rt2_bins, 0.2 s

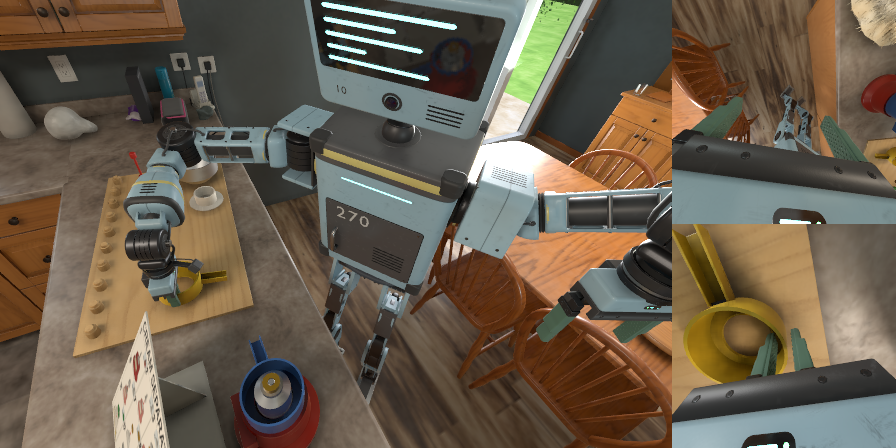R 420 -394 52, 1 0 -100, 71 70 1, 21. L 271 403 388, 0 0 -100, 49 -87 0, 110. Base. Camera 652 164 797, -66 -30 -69, -47 88 6

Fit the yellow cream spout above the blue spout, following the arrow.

0 128 128 128 128 128 128 255 128 128 128 128 128 128 0 128 128 128
